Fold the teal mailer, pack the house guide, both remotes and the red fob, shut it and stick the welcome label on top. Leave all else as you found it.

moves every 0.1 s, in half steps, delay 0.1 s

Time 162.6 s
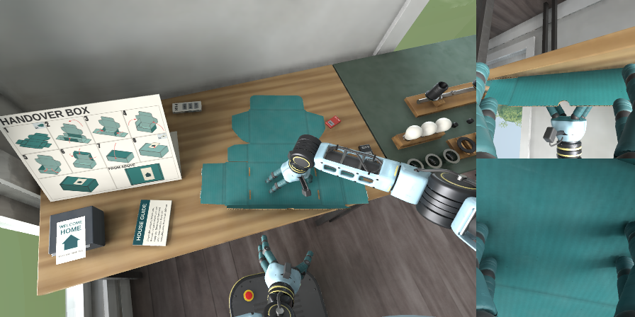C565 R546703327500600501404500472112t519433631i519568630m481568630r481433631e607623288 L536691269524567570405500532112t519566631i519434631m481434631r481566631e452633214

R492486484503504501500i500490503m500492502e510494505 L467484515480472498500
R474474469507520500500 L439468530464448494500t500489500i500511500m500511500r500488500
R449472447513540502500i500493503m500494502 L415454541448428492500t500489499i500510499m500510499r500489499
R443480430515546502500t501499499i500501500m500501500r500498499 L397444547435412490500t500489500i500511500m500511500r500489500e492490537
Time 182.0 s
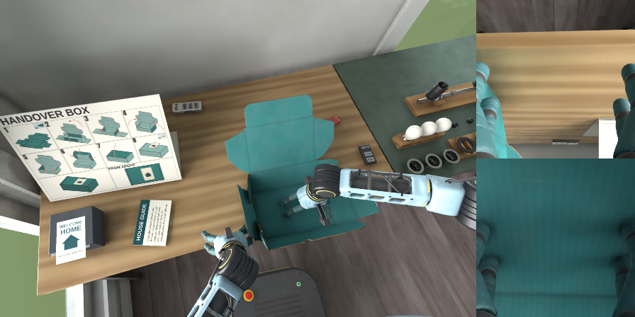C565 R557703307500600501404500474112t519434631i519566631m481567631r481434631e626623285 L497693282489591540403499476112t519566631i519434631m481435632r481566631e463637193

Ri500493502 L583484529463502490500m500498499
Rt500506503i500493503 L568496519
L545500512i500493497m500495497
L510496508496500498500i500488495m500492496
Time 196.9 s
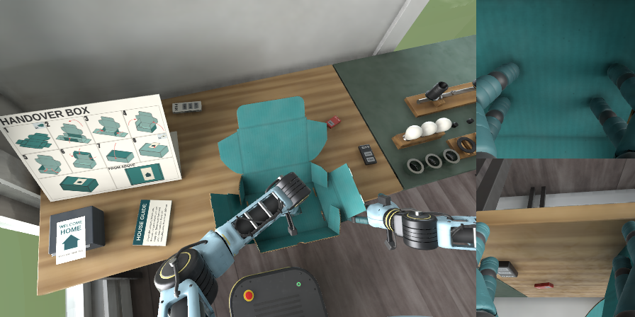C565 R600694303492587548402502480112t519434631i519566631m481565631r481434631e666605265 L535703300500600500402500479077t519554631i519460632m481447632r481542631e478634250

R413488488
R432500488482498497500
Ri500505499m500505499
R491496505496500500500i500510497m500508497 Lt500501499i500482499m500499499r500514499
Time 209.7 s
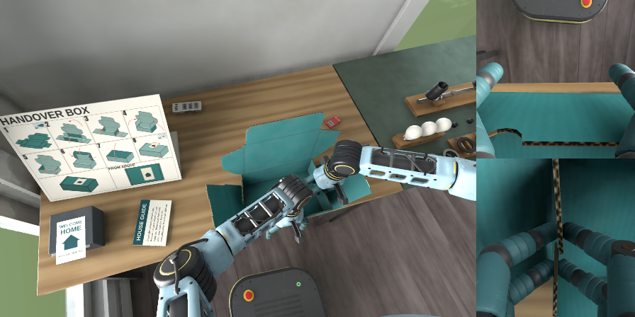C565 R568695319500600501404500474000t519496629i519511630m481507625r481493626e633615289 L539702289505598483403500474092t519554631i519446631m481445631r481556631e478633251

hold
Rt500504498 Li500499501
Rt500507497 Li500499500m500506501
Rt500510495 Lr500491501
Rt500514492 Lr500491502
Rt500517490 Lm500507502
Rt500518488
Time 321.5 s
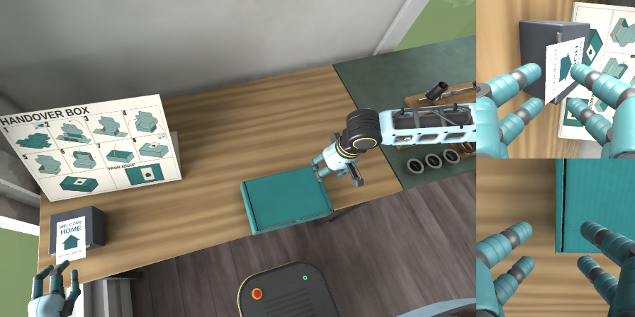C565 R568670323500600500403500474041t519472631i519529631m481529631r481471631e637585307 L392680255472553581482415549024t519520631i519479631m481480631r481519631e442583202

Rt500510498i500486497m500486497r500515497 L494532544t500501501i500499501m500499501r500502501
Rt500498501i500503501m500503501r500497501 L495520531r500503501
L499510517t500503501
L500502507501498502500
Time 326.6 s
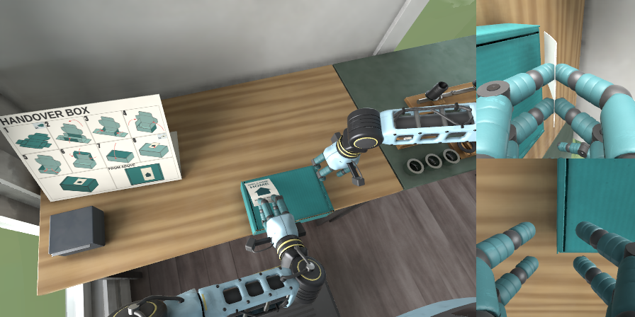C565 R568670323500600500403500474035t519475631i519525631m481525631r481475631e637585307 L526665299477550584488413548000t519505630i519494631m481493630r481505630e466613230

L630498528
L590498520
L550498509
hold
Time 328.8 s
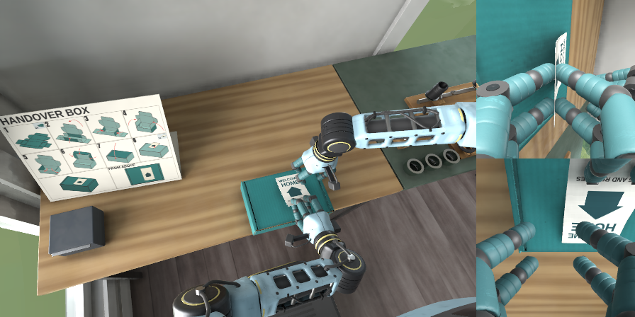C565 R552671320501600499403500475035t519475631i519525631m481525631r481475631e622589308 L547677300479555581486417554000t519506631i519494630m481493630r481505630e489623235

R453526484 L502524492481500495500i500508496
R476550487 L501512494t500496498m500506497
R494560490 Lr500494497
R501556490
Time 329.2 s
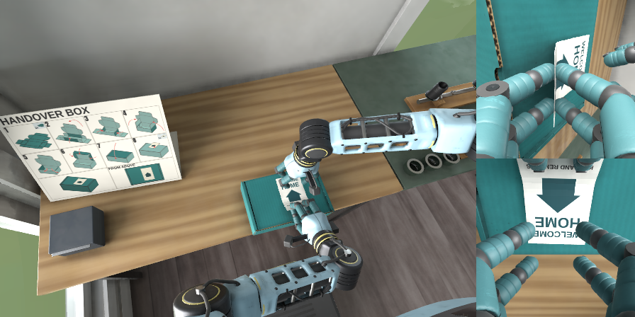C565 R543675318501600499403500475035t519475631i519525631m481525631r481475631e613592306 L547682299481564574484423562000t519506631i519494631m481493630r481506631e489623236

R502548492e487516489
R503542493503500501500
R502528496
hold
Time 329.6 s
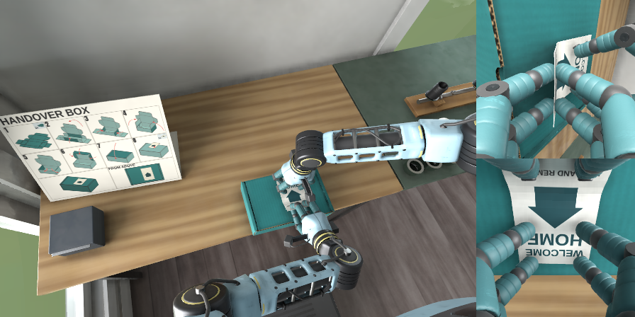C565 R543683317500600499403500475035t519475631i519525631m481525631r481475631e610595304 L547682298481564574484424562000t519506631i519494630m481493630r481506630e489623236

Rm500501501
Ri500501501
hold
Rr500500501
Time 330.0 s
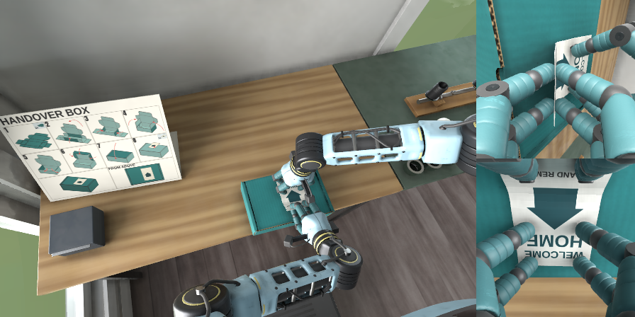C565 R543684317500600500403500475034t519474631i519525630m481525630r481474631e610595304 L547682298481564574484423562000t519506631i519493631m481493630r481506630e489623236

L500500500
Rm500502501
hold
Ri500502501
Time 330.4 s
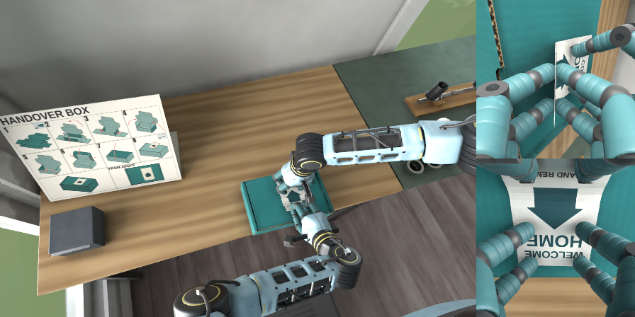C565 R543684317500600501403500475034t519474631i519525631m481525631r481474631e610595304 L547682299481564574484423562000t519506631i519494630m481493630r481506630e489623236

Lt500498499i500504498m500504498r500496498
Rt500500501 Lt500499500i500501500m500501500r500499500
Rm500503502 Lt500502500i500498500m500498500r500502500
Lt500504500i500496500m500496500r500504500
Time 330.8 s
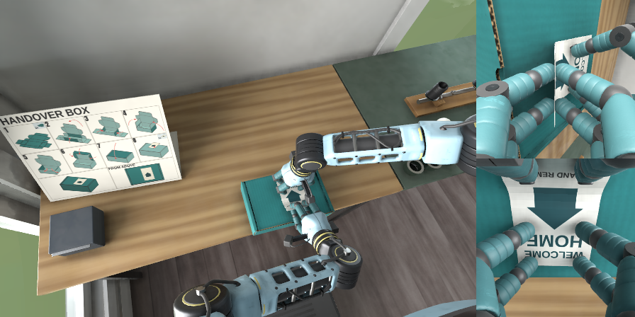C565 R543684317500600501403500475034t519474631i519525631m481525631r481474631e610595304 L547682299481564574484423562000t519506631i519493631m481493630r481506631e489623236

Rr500500501 Lt500509500i500492500m500492500r500509500
Ri500502501 Li500491500m500492500
Li500492499m500495500
Rm500504501 Li500494499
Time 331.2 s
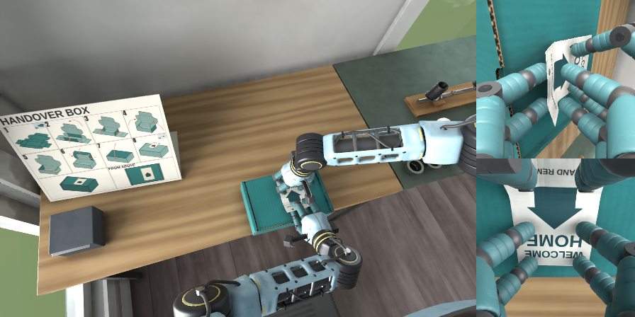C565 R543684317500600501403500475035t519474632i519525631m481525631r481474631e610595304 L547682299481564574484423562009t519512631i519487631m481487630r481512631e489623236

Rt500500499i500502500 L501498497
L502496492i500498500m500500501
L503494489i500499500
Rm500504501 L503494486
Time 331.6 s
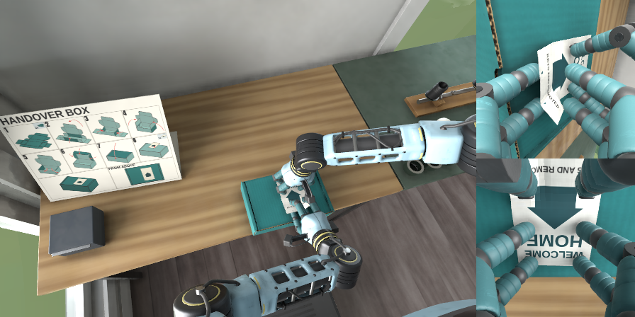C565 R543684317500600501403500475035t519475631i519526631m481525631r481474631e610595304 L547682299481564574484423562019t519516631i519481631m481483631r481516631e489623236

L504494483i500501500
L505494478
Rm500505501r500500501 L506494475i500502499
L508494474i500502499
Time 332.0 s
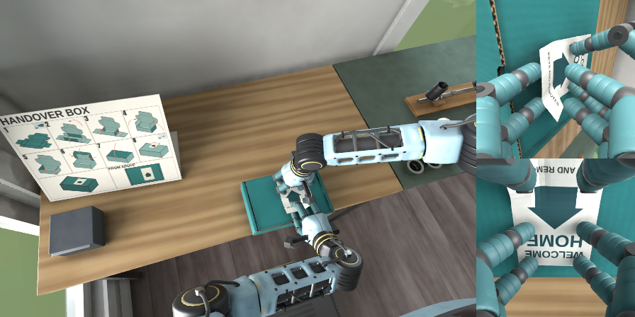C565 R543684317500600501403500475035t519475631i519526631m481525631r481475631e610595304 L547681298481564574484423562019t519516631i519481632m481483631r481516631e488623236

Ri500501500 L507496472i500502498
Rm500504502 L504498476500500500500i500502500
L506498475
L508496467
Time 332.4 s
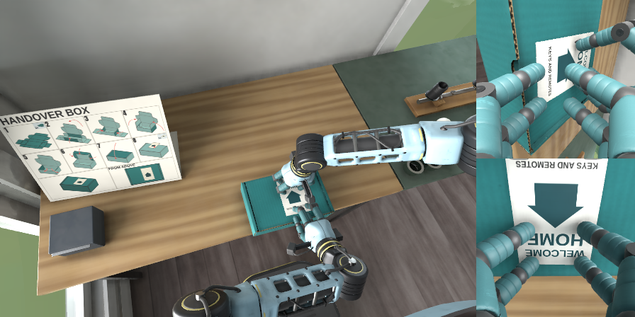C565 R543684317500600501403500475036t519475631i519526631m481526631r481475631e610595304 L548680294481564574484423562016t519516631i519483631m481484631r481516631e488623234

Ri500499500r500499501 L508494467
L506494475
hold
Rr500498501
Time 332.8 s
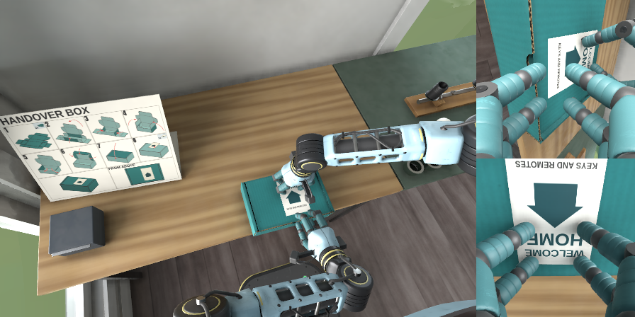C565 R543684317500600502403500475036t519475631i519526631m481525631r481475631e610595304 L550680289481564574484423562015t519516631i519484631m481484631r481516631e488624232

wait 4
L499502503
hold
hold
hold
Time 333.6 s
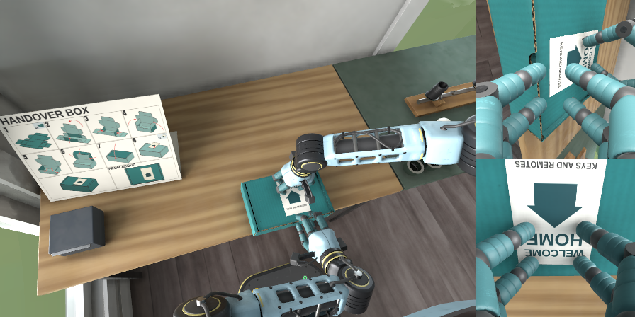C565 R542684317500600502403500475035t519475631i519526631m481525631r481475631e610595304 L550679288481564574484423562015t519516631i519484631m481484631r481516631e488624232

R505492492r500498501 L467498485
R507476481 L433494468497500499500
R513470452 L396492453494500499500
R517474428m500500499r500499500 L379488448492500498500
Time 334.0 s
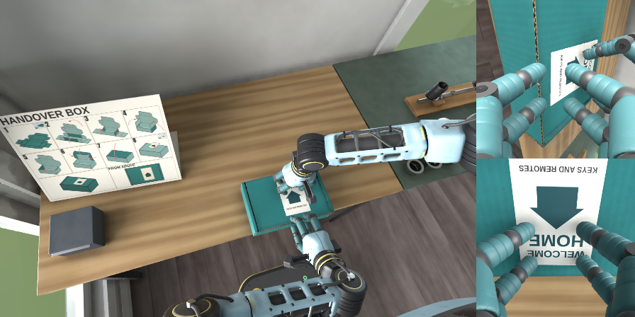C565 R543682316500600501403500475035t519474631i519526631m481529632r481474632e611595304 L544679286481565574484424563015t519516631i519484631m481484631r481516631e485623230

R519494420m500497499r500501499 L362482458487500498500
R518514433 L351478474482498497500
R512528458 L341472494476498496500e370396467
R507534477 L340470507472498493500
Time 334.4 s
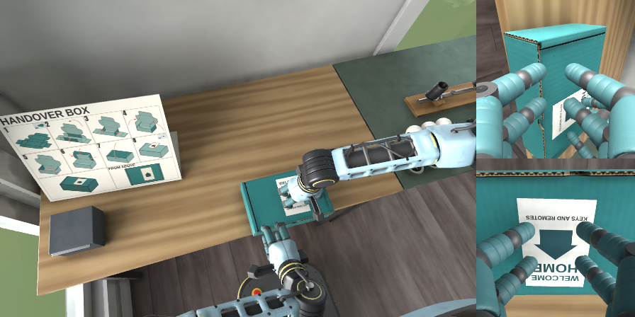C565 R546681305500600501403500475035t519474631i519526631m481527632r481474631e616595305 L525677280483570569483428568015t519516631i519484631m481484631r481516631e465615223

R504526491 L350470512474500492500
R504510495 L369472512477500493500
R510480496 L413480507
R519450500
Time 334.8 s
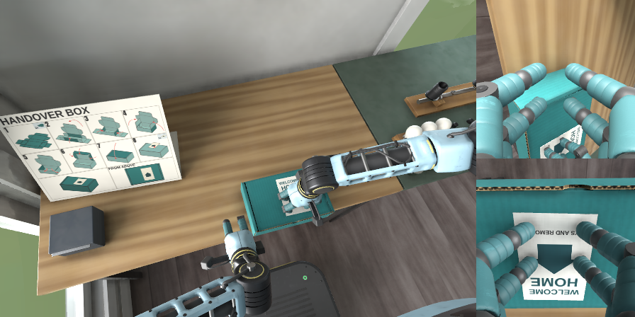C565 R546684303500600501403500475035t519474631i519526631m481525631r481474631e616597303 L499673281486581558480441578015t519516631i519484631m481484631r481516631e448597218

R549430515e557458524 L485494502
R586430525e589448523 L497498499498498501500
R617440534 L502498499
R632446539
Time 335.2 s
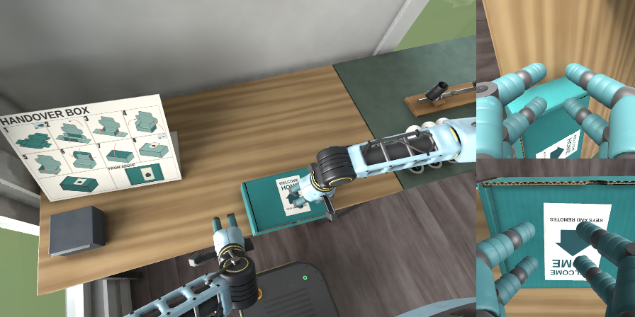C565 R554675305500600501403500475035t519474631i519526631m481526632r481474631e623592306 L495672281486582556479443579015t519516631i519484631m481484631r481516631e445592216

R637450540
R637452540
R628458537
R610464531
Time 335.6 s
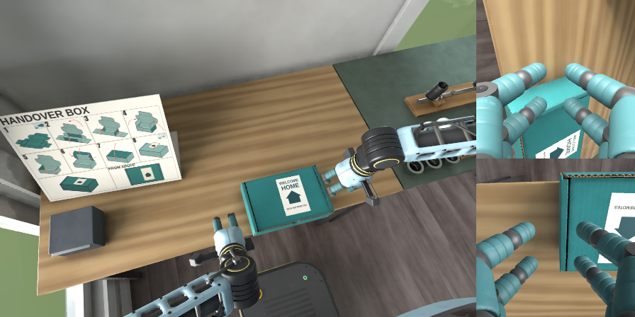C565 R573668311500600500403500475035t519474631i519526631m481526632r481474631e644584305 L495672282486582555479443579015t519516631i519484631m481484631r481516631e445592216

R575476520
R540486511
hold
hold
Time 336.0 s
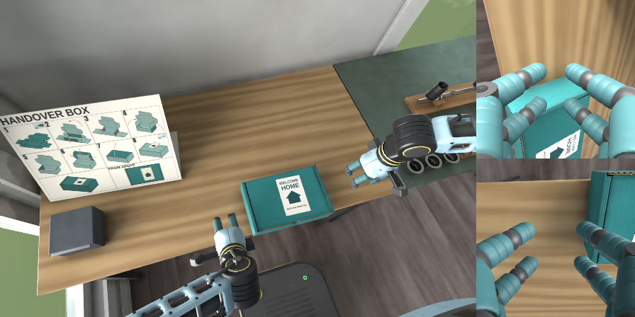C565 R587663315500600500403500475035t519474631i519526631m481526632r481474631e656579300 L495672281486582555479443579015t519516631i519484631m481484631r481516631e445592216

hold
hold
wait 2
L501500494
hold
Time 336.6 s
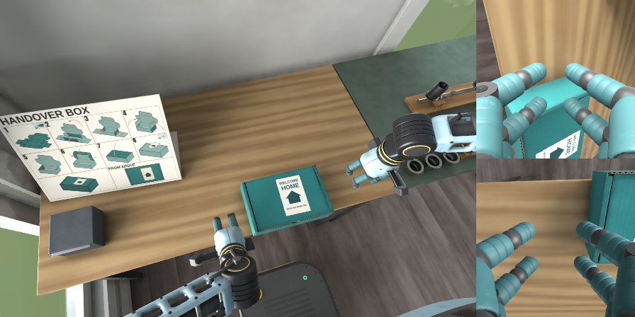C565 R587663315500600500403500475035t519474631i519526631m481526632r481474631e656579300 L495672282486582555479443579015t519516631i519484631m481484631r481516631e445592216

hold
hold
hold
hold
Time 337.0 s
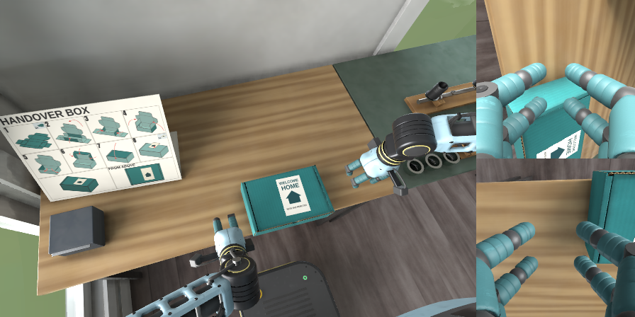C565 R587663315500600500403500475035t519474631i519526631m481526632r481474631e656579300 L495672281486582555479443579015t519516631i519484631m481484631r481516631e445592216

hold
hold
hold
hold
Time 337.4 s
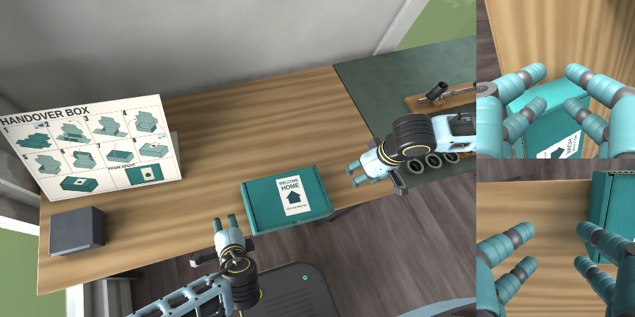C565 R587663315500600500403500475035t519474631i519526631m481526632r481474631e656579300 L495672281486582555479443579015t519516631i519484631m481484631r481516631e445592216

hold
hold
hold
hold
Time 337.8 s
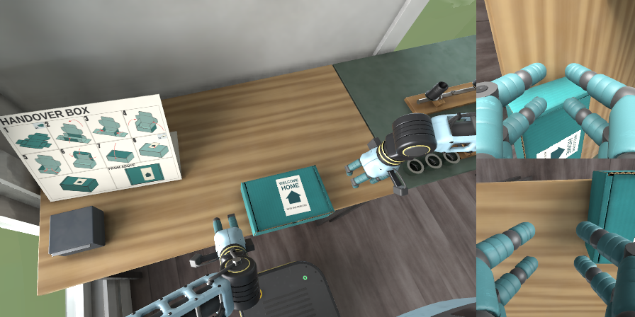C565 R587663315500600500403500475035t519474631i519526631m481526632r481474631e656579300 L495672281486582555479443579015t519516631i519484631m481484631r481516631e445592216

done
